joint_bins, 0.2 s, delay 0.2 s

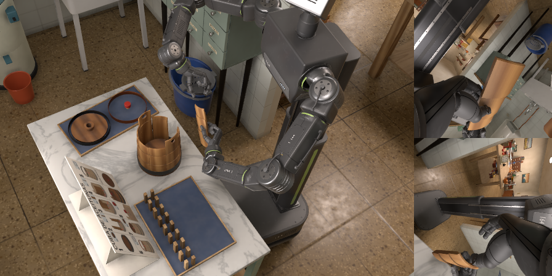R joints 80 56 -97 110 128 -78 -155, 361 -138 320, 4 64 -77, -99 -7 -10, 38, tips 13 14 104, 20 65 105, 6 64 105, -8 34 55, -18 33 50. L joints 57 32 -108 83 2 55 -54, 376 -43 227, 29 -95 8, 95 30 11, 4, tips 12 -31 104, 20 -48 105, 5 -48 105, -8 -35 48, -18 -35 43. Torso joints 922. Base. Camera 836 906 1637, -26 -52 -82, -92 38 6

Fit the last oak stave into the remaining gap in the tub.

128 128 128 128 128 128 128 122 128 128 128 128 128 128 128 128 128 128 128 128 128 128 128 128 127 128 127 127 129 128 0 128 128 128 128 128 128 128 128 128 128 128 128 128 128 128 128 128 128 128
